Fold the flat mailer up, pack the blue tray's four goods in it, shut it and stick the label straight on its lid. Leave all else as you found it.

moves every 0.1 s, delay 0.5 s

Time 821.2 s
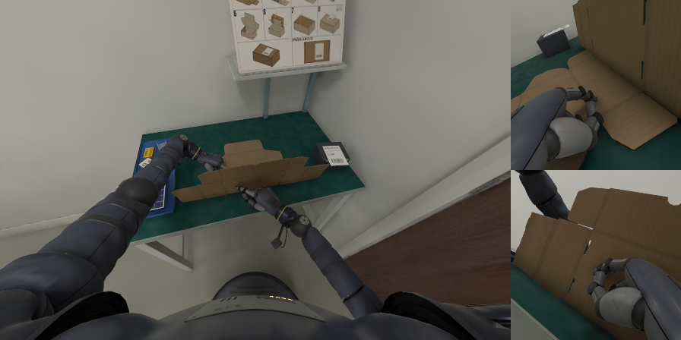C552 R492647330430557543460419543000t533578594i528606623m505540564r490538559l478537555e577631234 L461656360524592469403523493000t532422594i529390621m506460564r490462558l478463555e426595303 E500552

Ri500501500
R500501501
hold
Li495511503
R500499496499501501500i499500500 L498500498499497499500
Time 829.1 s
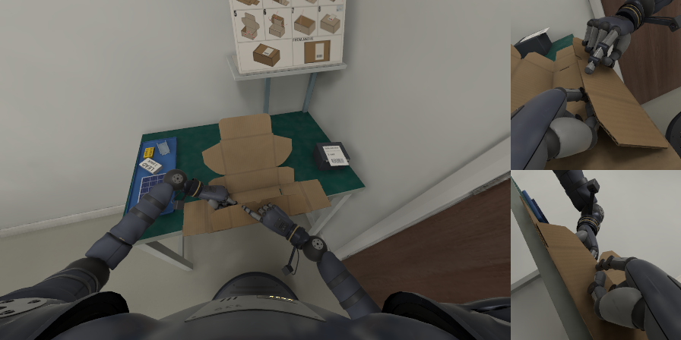C552 R504651316455560566431429517000t533578594i529614620m505540564r490538559l478537555e583627216 L472656319524593473404518477000t532422594i529390622m506460564r490462558l478463555e401617260 E500552

hold
Ri499490503 Li497513503
hold
hold
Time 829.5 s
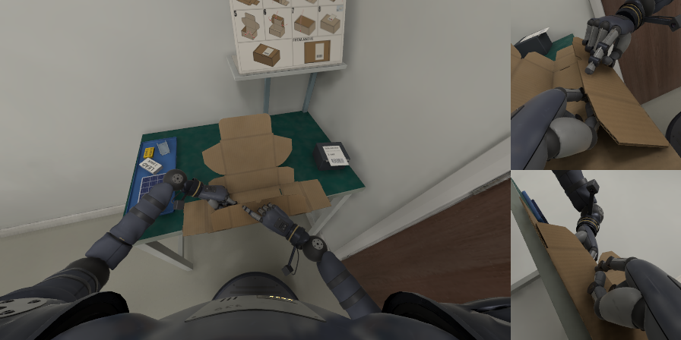C552 R503650316455560566431429517000t533578594i528610621m505540564r490538559l478537555e583627216 L472656320524593473404518476000t532422594i529390622m506460564r490462558l478463555e401617260 E500552

hold
Li497514504
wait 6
Li497515505
hold
hold
hold
Ri498491503
hold
hold
hold
Li497514504
hold
hold
hold
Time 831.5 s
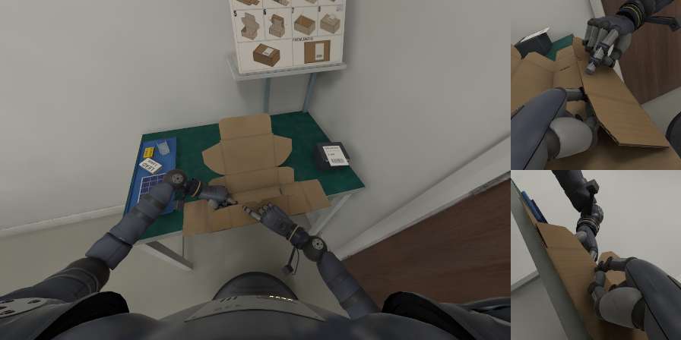C552 R503650316454560566431429517000t533578594i528609621m505540564r490538559l478537555e583627216 L472656320524593473405518476000t532422594i529390621m506460564r490462558l478463555e401617260 E500552

Ri499491502
Li497514503
hold
hold
Ri499491503
Li497515504
hold
Ri499492503
hold
Li497516504
Ri499493502
Li497516505
hold
hold
R500503502
hold
Li497515504
hold
Ri499494502
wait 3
